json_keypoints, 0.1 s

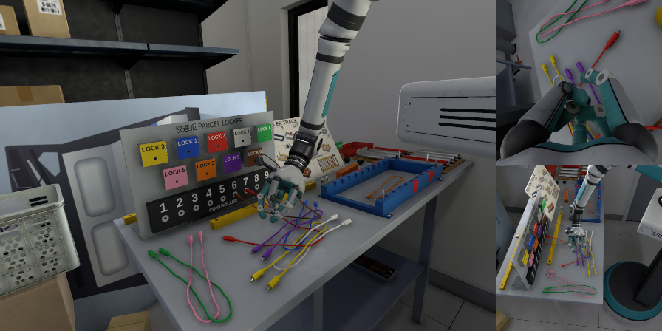R 454 311 73, -38 63 -68, 34 -59 -73, 24, tips 0 16 122, 16 -5 147, -14 -20 77, 12 -15 99, -15 -5 147. Base. Camera -134 502 386, 94 -23 -27, -25 -97 -7
{"arm": {"points": [499.3, 235.5, 154.2, 446.4, 323.7, 88.6, 461.3, 297.8, 56.5], "thumb": [0.0, 16.2, 122.3], "index": [15.5, -5.3, 147.0], "middle": [-14.4, -19.9, 77.1], "ring": [11.9, -14.7, 99.1], "little": [-15.4, -5.2, 146.9]}, "base": [0.0, 0.0, 0.000]}

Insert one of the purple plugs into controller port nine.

{"arm": {"points": [499.5, 239.0, 137.5, 441.3, 329.3, 78.1, 459.2, 300.9, 39.5], "thumb": [0.0, 27.5, 104.7], "index": [15.5, -5.2, 147.0], "middle": [-12.1, -16.9, 93.4], "ring": [12.8, -16.8, 93.1], "little": [-15.1, -5.8, 146.9]}, "base": [-0.1, 0.0, 0.000]}
